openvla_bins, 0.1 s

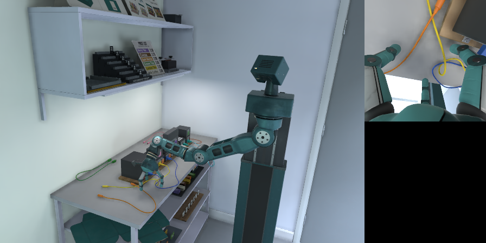R -185 354 1500, -4 96 29, 62 -21 76, 114, tips 0 -65 152, 57 33 152, -56 33 153. Base. Camera 1671, 4 -95 -30

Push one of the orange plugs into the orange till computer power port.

128 128 128 128 129 128 197 128 128 128 128 128 128 128 128 128 128 128 128
